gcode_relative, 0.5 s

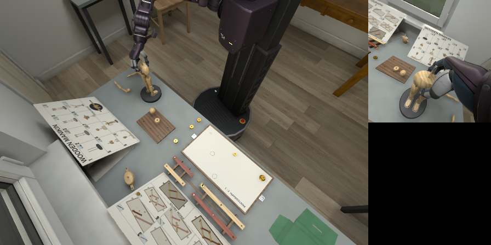R 526 -129 939, -7 34 -94, 98 21 0, 36, tips 13 14 105, 20 62 105, 6 63 105, -9 35 47, -18 35 42. Base. Camera 693 535 1606, -23 -40 -89, -84 53 -2

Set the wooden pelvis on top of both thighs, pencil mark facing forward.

G91 G1 X0.6 Y0.3 Z-5.4 A-0.3 B-0.3 C1.4 S21.1
